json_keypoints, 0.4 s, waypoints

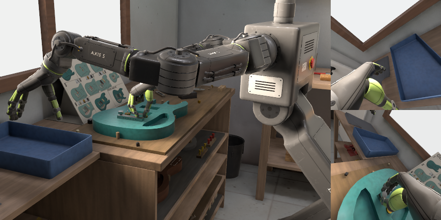R 455 198 83, 2 4 -100, 76 65 4, 10, tips 15 33 124, 23 59 125, 6 59 125, -10 43 56, -22 42 51. L 483 624 183, 0 0 -100, -89 -45 0, 96, tips 15 12 123, 21 -106 124, 4 -106 125, -13 -107 122, -28 -104 102. Base. Camera -333 1240 496, 52 -80 -29, -84 -55 1
{"right": {"points": [452.4, 193.2, 203.1, 443.2, 187.7, 82.7, 466.3, 207.5, 83.8], "thumb": [14.8, 33.5, 124.2], "index": [23.5, 59.4, 125.0], "middle": [5.8, 58.5, 124.8], "ring": [-10.0, 43.1, 55.8], "little": [-22.0, 42.0, 50.6]}, "left": {"points": [483.0, 624.3, 302.7, 430.8, 598.3, 182.8, 534.4, 650.5, 182.6], "thumb": [15.0, 12.0, 123.1], "index": [21.1, -105.7, 124.2], "middle": [4.0, -106.2, 125.3], "ring": [-12.5, -106.9, 121.5], "little": [-28.1, -104.4, 102.2]}, "base": [0.0, 0.0, 0.000]}

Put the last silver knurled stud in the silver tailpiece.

{"right": {"points": [454.7, 198.0, 202.8, 445.1, 196.1, 82.7, 464.6, 200.4, 82.8], "thumb": [17.0, 50.5, 118.3], "index": [21.9, 49.7, 121.7], "middle": [5.7, 51.8, 121.8], "ring": [-10.1, 43.3, 55.7], "little": [-21.6, 42.0, 50.5]}, "left": {"points": [482.8, 624.6, 302.6, 430.7, 598.6, 182.7, 534.2, 650.9, 182.5]}, "base": [0.1, 0.0, 0.000]}
